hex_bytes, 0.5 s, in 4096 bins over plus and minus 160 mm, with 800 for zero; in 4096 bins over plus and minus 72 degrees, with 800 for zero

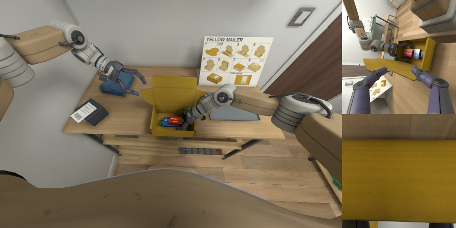R 41 584 313, -55 83 4, -8 0 -100, 68, tips 0 -43 145, 0 42 145. L -142 371 377, 81 53 -26, -59 78 -21, 53, tips 0 35 146, 0 -34 147. Base. Head 5 57. Camera 602, 0 84 54, 100 0 0

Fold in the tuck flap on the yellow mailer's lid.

8058047F8800800800BD08007EA81F80087983C73855BAD0870776763945800800800800800800800800800800800
